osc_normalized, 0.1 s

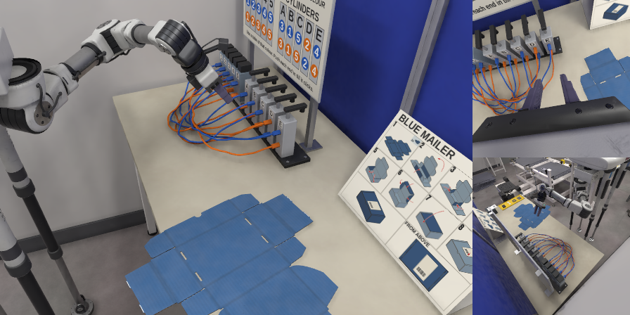R 739 -49 283, 57 4 -82, 5 -100 -2, 35. Base. Camera 447 -968 847, 26 73 -63, 94 -33 0

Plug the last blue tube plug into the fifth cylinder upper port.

done
